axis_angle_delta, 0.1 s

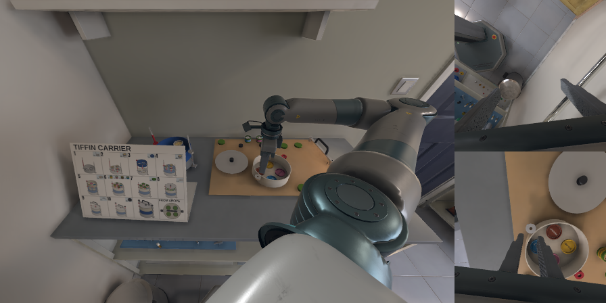R 317 -471 991, 0 0 -100, 54 -84 0, 29. L 198 553 1194, 0 0 -100, 0 100 0, 128. Base. Head -45 41. Camera 111 -59 1462, 53 -53 -66, -70 -71 0

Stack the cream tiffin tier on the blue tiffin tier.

right position: -3.9 -2.0 -1.8; rotation: 0.01 0.02 -1.00 1.0; gripper: 2.6
left position: 0.0 0.0 0.0
base: 0.0 0.0 0.0
